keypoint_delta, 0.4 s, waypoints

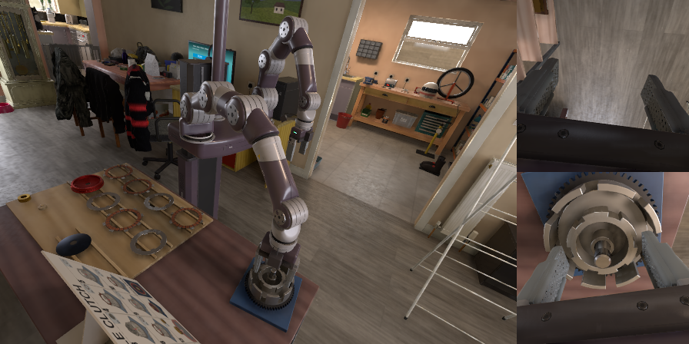R 127 576 425, 0 100 0, 92 0 -39, 83. L 223 427 898, 0 100 0, 65 0 76, 94. Base. Camera 665, 8 51 86, 99 -15 0

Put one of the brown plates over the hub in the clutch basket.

R474458507548500479453499522 L500500501500500499500500499 B500500500
